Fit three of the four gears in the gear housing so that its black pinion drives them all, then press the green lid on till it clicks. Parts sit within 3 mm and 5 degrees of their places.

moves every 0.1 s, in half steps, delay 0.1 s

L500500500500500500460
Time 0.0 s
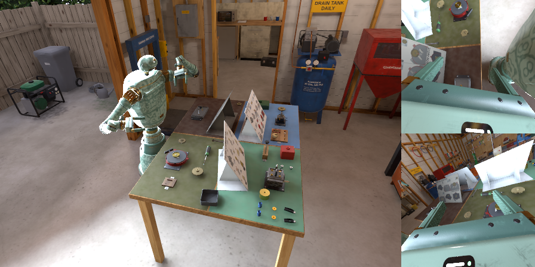C534 R398712606598507520518519403110e305742645 L451695736499576435417535542110e479700821

L500506493499500503460
L501516480499500503463
L501536458500500507500
L501554437498498511500
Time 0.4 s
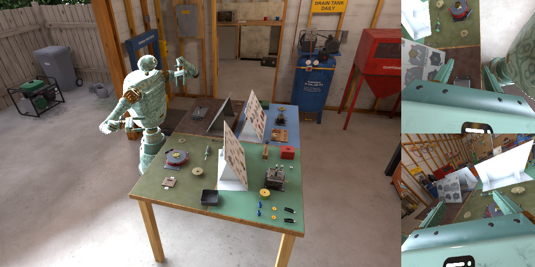C534 R398712606598507520518519403110e305742645 L452698733498576435416534542065e479701819

L501564422497498514500
L502568420497500514500
R498498501 L503570418497500514500
L502570417494498513500
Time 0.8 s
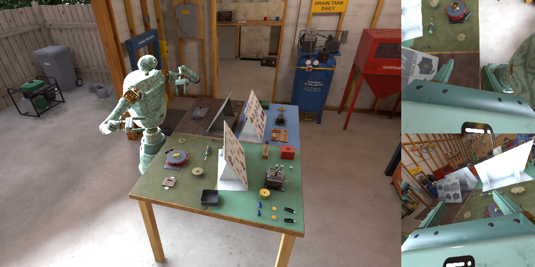C534 R398712606598508520518519403110e305742645 L452712716490574434413525542065e481711809

L502570417494498513500
L502572417494500513500
L502572417494500513500e477566448
L503568418494498513500
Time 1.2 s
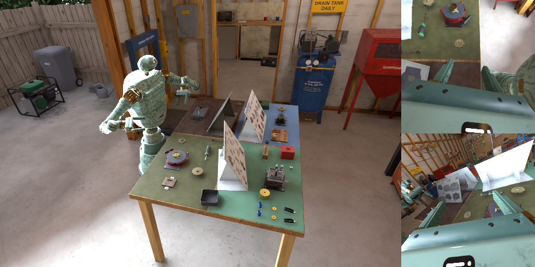C534 R398712606598508520518519403110e305742645 L453730695481570431410516541065e478728794

L502568417494500513500
L504570416493500512500
L504570416493500512500
L505570417492500513500
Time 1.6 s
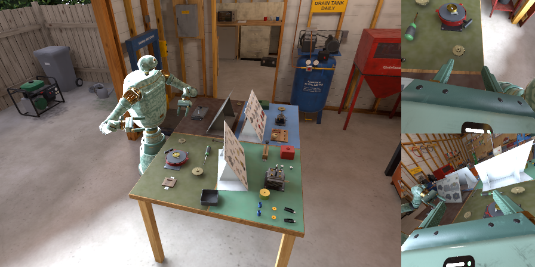C534 R398712606598508520518519403110e305742645 L454743679475566429409509541065e473736786

L503570418492500513500
L503570418493500512500
L504564423492500510500
L504558430493500507500
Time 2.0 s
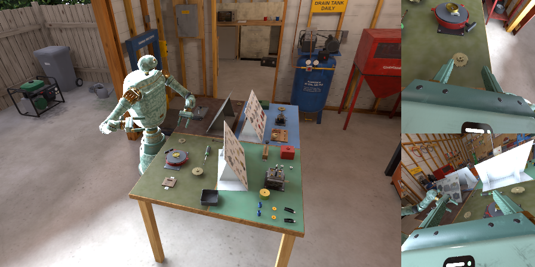C534 R398712606598508520518519403110e305742645 L454760659467559426409502542065e464745770

L503542450494498506500
L503524472
L504508488498500501500
hold
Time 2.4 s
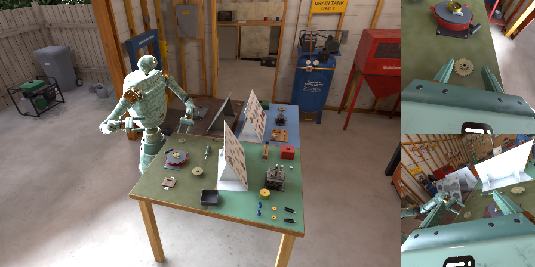C534 R398712606598508520518519403110e305742645 L455767651465556425409500542065e460746763

hold
hold
hold
L497506492500498500490
L493514483
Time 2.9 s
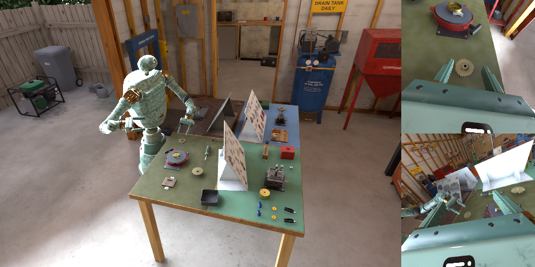C534 R398712606598507520518519404110e305742645 L455767651465556425409500542065e460746763

L489524473e478506474
L490532471
L493536478
L498532489
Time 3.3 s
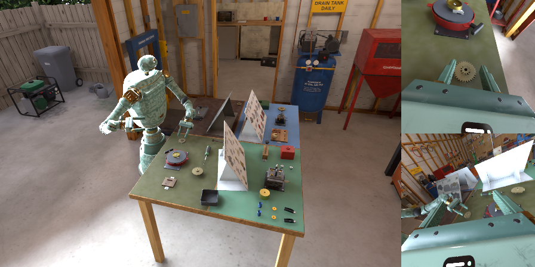C534 R398712606598507520518519403110e305742645 L453772646465556425409500542055e456746758

L499522496
L499512498
L498506501
hold
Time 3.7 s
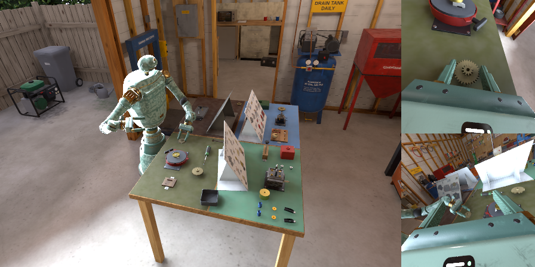C534 R398712606598507520518519404110e305742645 L453777644466556425409500541055e454747756

hold
L500498500500500500460
L500498500500500500460
L500498500500500500474
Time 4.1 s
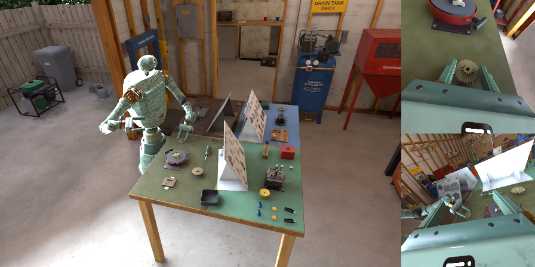C534 R398712606598507520518519404110e305742645 L453777644466556425409500541026e454747756

hold
hold
hold
L498482501
L501464504
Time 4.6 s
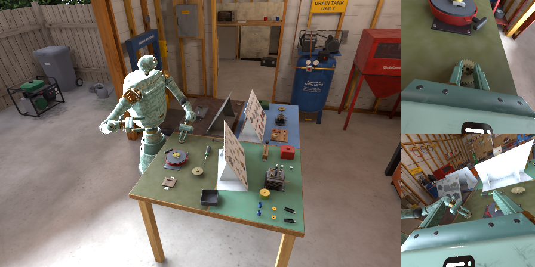C534 R398712606598507520518519404110e305742645 L453776644466556425409500541026e454747756

L506442523500498500500
L509428547500496500500
L514440575500494500500e531508571
L520460595498492501500
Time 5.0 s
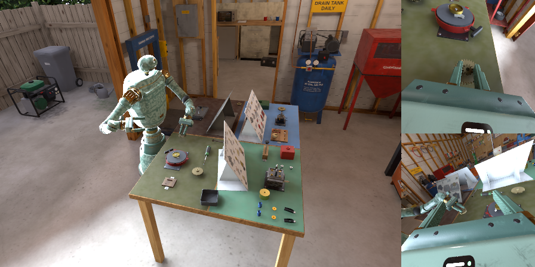C534 R398712606598507520518519404110e305742645 L455763654469556423407500538026e460747766

L521472604498492501500
L522474605500492500500
L521478606501490502500
L519478605501490502500
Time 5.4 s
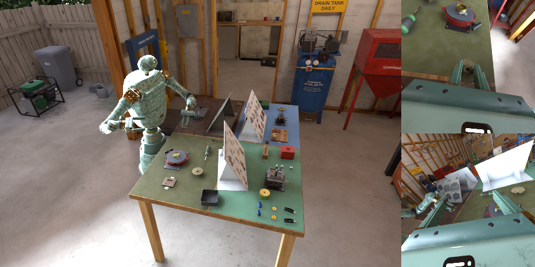C534 R398712606598507520518519404110e305742645 L460757676475556421405500531026e464748789

L521480606500492500500e495496600
L521482606500490500500
L521482606501490502500
L521482606501490502500
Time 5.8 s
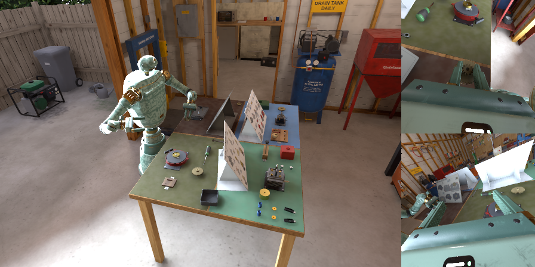C534 R398712606598507520518519404110e305742645 L465753700481556419403500523026e462746811

L519486608500490500500
L517490609500488500500
L517492604501488502500
L515494598501490502500
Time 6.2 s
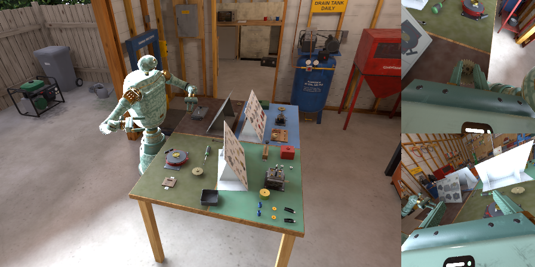C534 R398712606598507520518519404110e305742645 L468750723488556418401500514026e454738835

L512498576500492500500
L508500552500494500500e467466548
L507502543500494500500
L505504547500494500500
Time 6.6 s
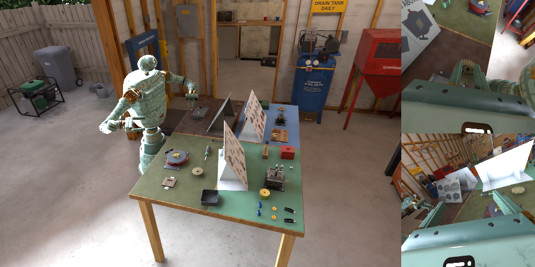C534 R398712606598507520518519404110e305742646 L471750736493556417400500508026e446728848

L506506552500494500500
L506506552500494500500e477430544
L504506550500494500500
L504508550500494500500e467456529
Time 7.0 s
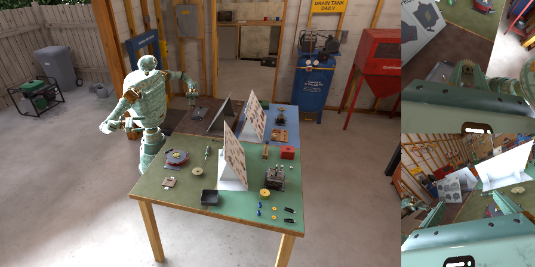C534 R398712606598507520518519404110e305742645 L472751748497556417400500504026e441714858

L505514562500492500500e427522524
L507522582500488500500e394556521
L508526591500486500500
L506528585503486501500
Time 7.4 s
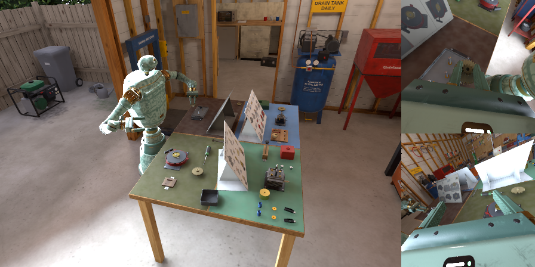C534 R398712606598507520518519404110e305742645 L473755761503555417400500497026e427719861

L503522563503490501500
L503514537501494502500
L501508516
hold
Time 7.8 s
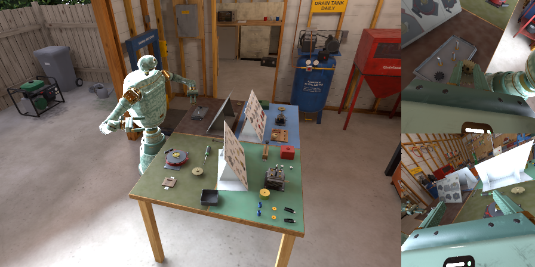C534 R398712606598507520518519404110e305742645 L474759773508556417400500490026e412723862

hold
hold
hold
L514500496
L531500492
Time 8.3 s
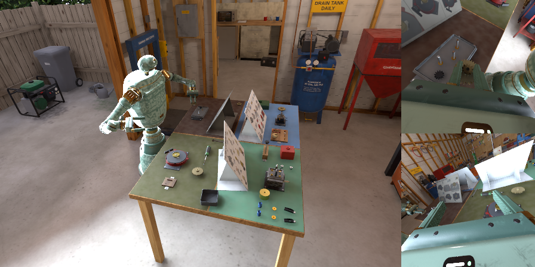C534 R398712606598507520518519404110e305742645 L475759773508556417400500490026e413723862

L554500483
L571502477
L575502476500498500500
L570502479
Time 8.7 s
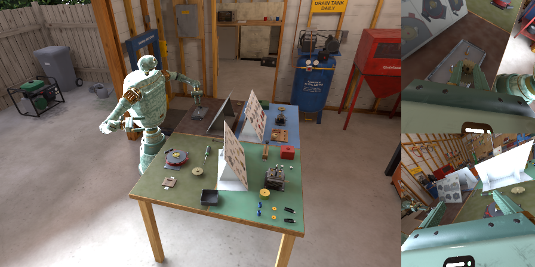C534 R398712606598508520518519403110e305742645 L489759768507556417400499491026e430720860

L545508489
L519516497
L504518499
L500516500
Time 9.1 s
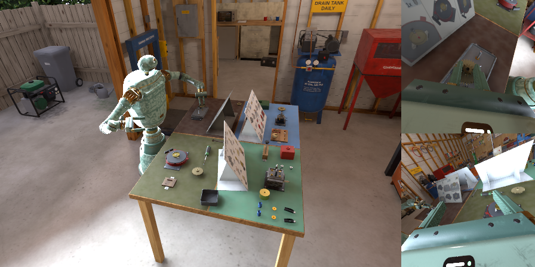C534 R398712606598508520518519404110e305742645 L495762767508556417401499490026e436719858

L500514500
L500512500
hold
hold
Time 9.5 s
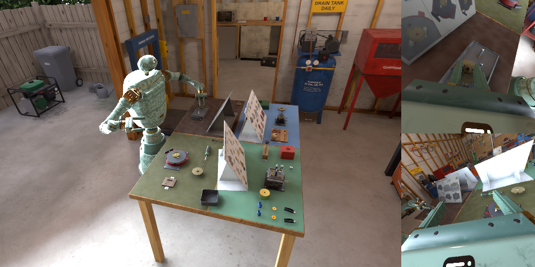C534 R398712606598507520518519404110e305742645 L495765766508556417401499490026e436721857

hold
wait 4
L499512503
L499524503
L499528503
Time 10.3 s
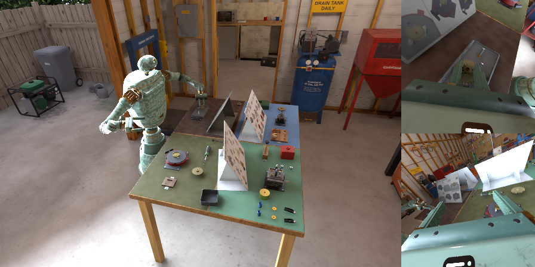C534 R398712606598507520518519404110e305742645 L495767766508556417401499490026e435722857

L498526501
L499524503
L499518503
L499510503
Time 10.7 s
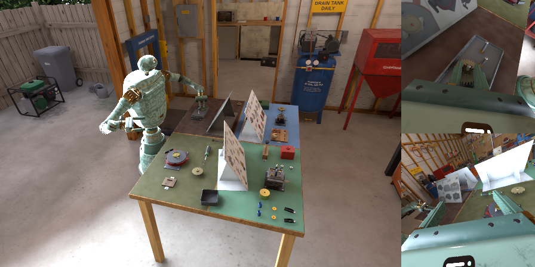C534 R398712606598507520518519404110e305742645 L495772766508556417401499490026e435726856

L499504503
hold
hold
L499504503500498500512
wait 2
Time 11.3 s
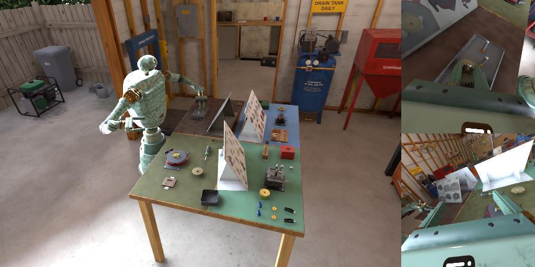C534 R398712606598507520518519404110e305742645 L495772766509555417401500489026e435726856

hold
L500494500
L500478500
L500454500
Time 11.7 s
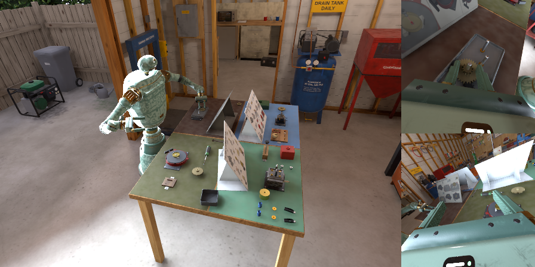C534 R398712606598507520518519404110e305742645 L495771767509555417401500489038e435725856

L501430502503496501500
L504416507503486501500
L508410512503476501500
L509420513502474499500
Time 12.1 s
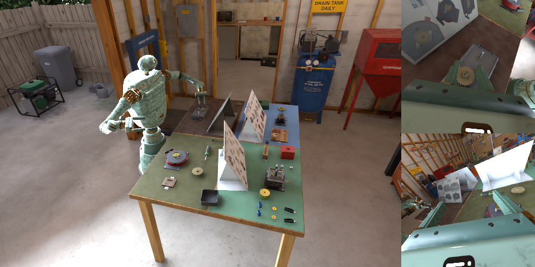C534 R398712606598507520518519404110e305742645 L496756768515557419402500481038e433715861

L508442512500478500500
L506466508500486500500
hold
L500496500
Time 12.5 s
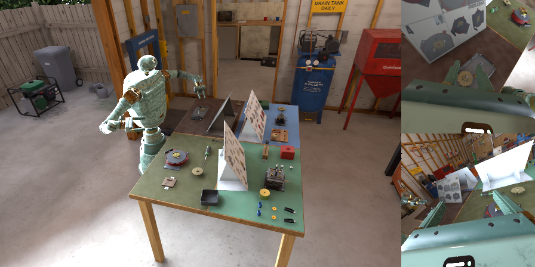C534 R398712606598507520518519404110e305742645 L497745770526557422405500469038e430715862

hold
hold
L500500500 E508500
E530500
E562499
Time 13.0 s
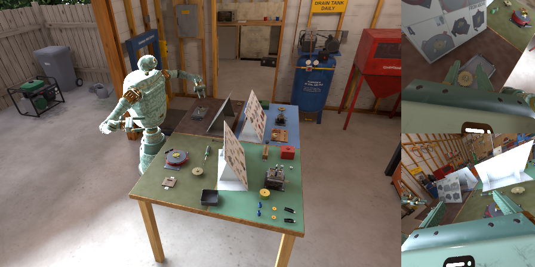C534 R398712606598507520518519404110e305742645 L497745770526557422405500468038e430715862

E594499
E620499
E632499
E629499
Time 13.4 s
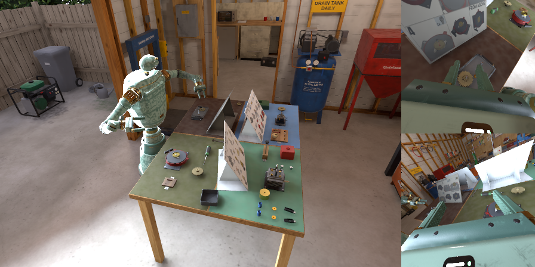C534 R398712606598507520518519404110e305742645 L497745770526557422405500468038e430715862

E611499
E580499
hold
hold
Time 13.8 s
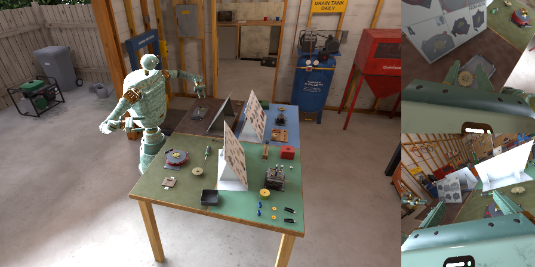C534 R398712606598507520518519404110e305742645 L497745770526557422405500468038e430715862

hold
hold
hold
hold
hold
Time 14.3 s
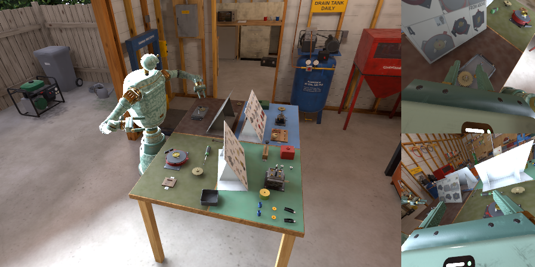C534 R398712606598507520518519404110e305742645 L497745770526557422405500468038e430715862

B500501500
B500504501
B499509503
B498514504
B498519505
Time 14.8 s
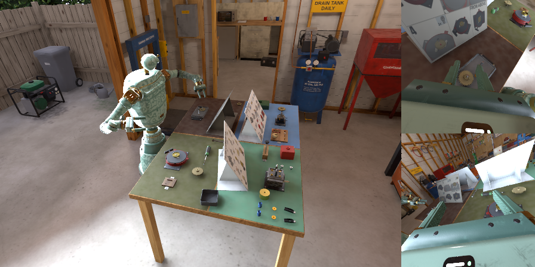C534 R400712609598507520519519404110e307742649 L498745773527557423405500468038e430715866

B497525507
B497530509
B496534510
B496538511
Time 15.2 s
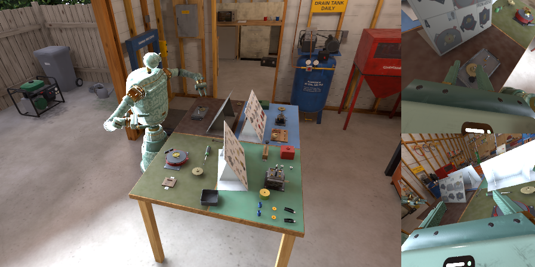C534 R405712619597507522520519404110e311742656 L500745785528557423406500466038e430715875

B496541512
B495545513
B494548514
B494550514
